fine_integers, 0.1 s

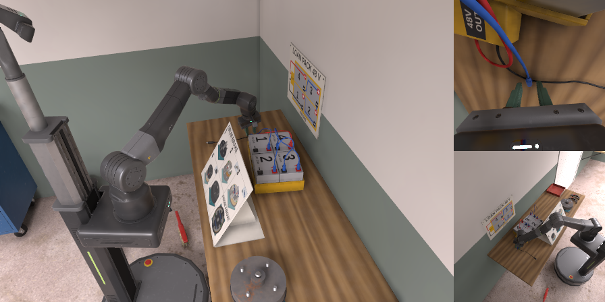R 494 606 30, 5 25 -97, -90 -42 -16, 30. Base. Camera 525 -834 1013, -9 79 -61, 100 7 -6
49414,60581,2952,-24530,15363,1289,2965,0,0,0

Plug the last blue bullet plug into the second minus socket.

49629,60411,2433,-24528,15367,1285,2965,1,17,0
